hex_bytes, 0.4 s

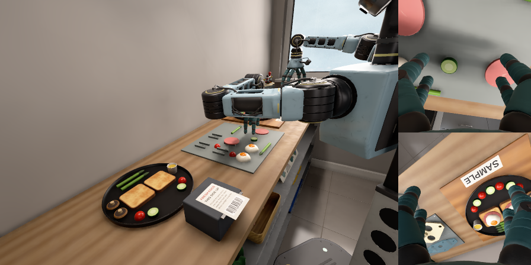R 535 199 1097, 0 100 0, -94 0 -35, 112, tips 19 -66 131, 19 66 131, -19 66 131, -19 -66 131. L 232 353 847, -1 100 -1, 44 1 90, 93, tips 19 54 131, 19 -55 132, -19 -55 132, -19 55 131. Base. Camera 418, -3 39 92, 100 8 0

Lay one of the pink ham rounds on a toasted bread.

8007F68028008008000008008008008008008008008008008008008006C9ADC81D80A80B9B32AC800800800800800800800800800800800800800800800
